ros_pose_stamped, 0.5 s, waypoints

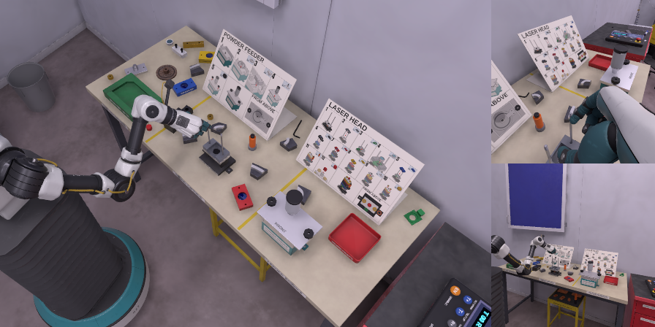R 545 -424 263, 59 -3 -80, -1 -100 4, 21, tips 15 22 124, 15 72 125, 6 43 74, -10 40 66, -21 40 59. Base. Camera -224 -1065 1503, 47 28 -84, 51 -86 0
pose: {position: {x: 0.5453, y: -0.4245, z: 0.2632}, orientation: {x: 0.950, y: 0.002, z: 0.312, w: 0.018}}
gripper: {position: 0.0212}
thumb: {thumb_x: 0.0149, thumb_y: 0.0216, thumb_z: 0.1243}
index: {index_x: 0.0154, index_y: 0.0724, index_z: 0.1253}
middle: {middle_x: 0.0060, middle_y: 0.0432, middle_z: 0.0742}
ring: {ring_x: -0.0098, ring_y: 0.0402, ring_z: 0.0664}
little: {little_x: -0.0210, little_y: 0.0395, little_z: 0.0593}
base: {forward: 0.0000, left: 0.0000, turn_left: 0.000}

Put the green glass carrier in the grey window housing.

pose: {position: {x: 0.5286, y: -0.4559, z: 0.3112}, orientation: {x: 0.957, y: 0.249, z: 0.144, w: -0.024}}
gripper: {position: 0.0215}
thumb: {thumb_x: 0.0150, thumb_y: 0.0213, thumb_z: 0.1243}
index: {index_x: 0.0153, index_y: 0.0723, index_z: 0.1253}
middle: {middle_x: 0.0060, middle_y: 0.0433, middle_z: 0.0744}
ring: {ring_x: -0.0100, ring_y: 0.0401, ring_z: 0.0661}
little: {little_x: -0.0208, little_y: 0.0395, little_z: 0.0593}
base: {forward: 0.0000, left: 0.0001, turn_left: 0.000}
